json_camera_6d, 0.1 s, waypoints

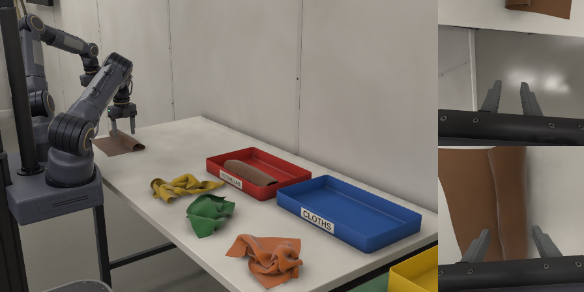R -399 -55 2184, 2 94 33, 83 -20 51, 68. L -551 -213 2358, 10 92 38, -83 29 -48, 30. Base. Camera 1504, -2 -94 -33
{"right": {"position": [-0.399, -0.055, 2.184], "rotation": [-0.552, -0.266, 0.791, 0.834, -0.200, 0.514], "gripper": 0.068}, "left": {"position": [-0.551, -0.213, 2.358], "rotation": [0.554, 0.269, -0.788, -0.827, 0.287, -0.484], "gripper": 0.030}, "base": [0.000, 0.000, 0.000]}

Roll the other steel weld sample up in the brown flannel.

{"right": {"position": [-0.398, -0.046, 2.187], "rotation": [-0.552, -0.265, 0.791, 0.834, -0.203, 0.514], "gripper": 0.068}, "left": {"position": [-0.551, -0.212, 2.358], "rotation": [0.555, 0.265, -0.789, -0.825, 0.301, -0.479], "gripper": 0.030}, "base": [-0.001, 0.000, 0.000]}
